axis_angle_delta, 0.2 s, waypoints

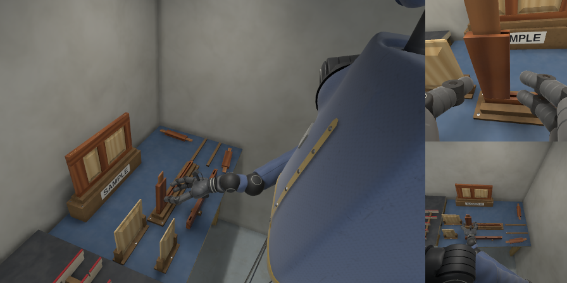R 550 -227 150, 88 13 -47, 7 -99 -16, 65, tips 0 -44 176, 15 43 178, -15 43 178. Base. Camera 243 470 972, 19 -80 -58, -95 -30 11

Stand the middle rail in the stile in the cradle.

position: -0.5 -1.5 0.4; rotation: -0.16 0.87 0.47 11.7; gripper: 6.8; thumb: 0.0 -0.1 0.0; index: 0.0 0.1 0.0; middle: 0.0 0.2 0.0
base: 0.0 0.0 0.0
